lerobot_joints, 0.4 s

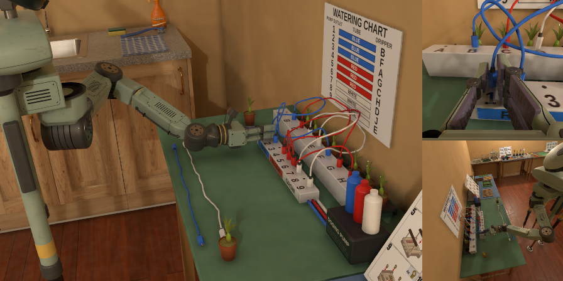R joints -66 94 116 123 25 -52 63, 843 20 58, 99 -15 -8, -15 -99 0, 12. Torso joints 602. Base. Camera 133 -1215 720, 34 83 -44, 91 -41 -6
{"j1.pos": -66.2, "j2.pos": 94.0, "j3.pos": 116.0, "j4.pos": 123.3, "j5.pos": 25.1, "j6.pos": -51.8, "j7.pos": 63.2, "grip.pos": 10, "t1.pos": 601.7, "forward.pos": 0.0, "left.pos": 0.0, "turn_left.pos": 0.0}

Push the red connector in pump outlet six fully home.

{"j1.pos": -67.0, "j2.pos": 93.9, "j3.pos": 116.1, "j4.pos": 124.2, "j5.pos": 25.8, "j6.pos": -52.2, "j7.pos": 63.2, "grip.pos": 21, "t1.pos": 602.0, "forward.pos": -0.1, "left.pos": 0.0, "turn_left.pos": 0.0}
